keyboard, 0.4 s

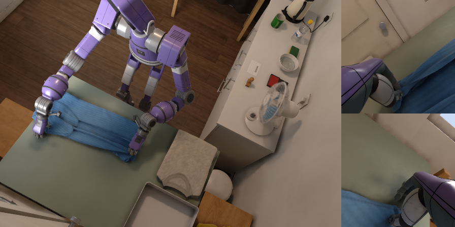R -459 1604 535, 5 99 11, -43 12 -90, 34, tips 15 22 124, 21 71 125, 4 71 125, -13 72 122. L 35 1587 442, -11 97 -22, 42 25 87, 0, tips 15 -45 121, 16 -59 125, 3 -55 124, -12 -52 122. Base. Camera 2426, 15 91 40, 99 -16 0

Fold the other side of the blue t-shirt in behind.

R> d2 f4 w3 x15 thumb 0 9 -1 index 0 -6 -1 middle 0 -5 0 ring 0 -5 0
